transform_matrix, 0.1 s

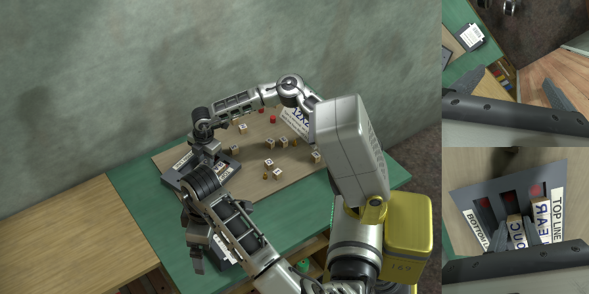R 538 -323 51, 0 0 -100, -89 46 0, 31. L 372 233 448, 0 0 -100, 0 100 0, 110. Base. Camera 160 836 1453, 18 -65 -74, -97 -23 -4
right matrix: -0.457 -0.890 0.001 0.538 -0.890 0.457 0.001 -0.323 -0.002 -0.001 -1.000 0.051; gripper: 0.031
left matrix: -1.000 0.000 0.000 0.372 0.000 1.000 -0.001 0.233 0.000 -0.001 -1.000 0.448; gripper: 0.110
base: 0.000 0.000 0.000

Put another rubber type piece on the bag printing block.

right matrix: -0.457 -0.890 0.001 0.538 -0.890 0.457 0.001 -0.323 -0.002 -0.001 -1.000 0.058; gripper: 0.040
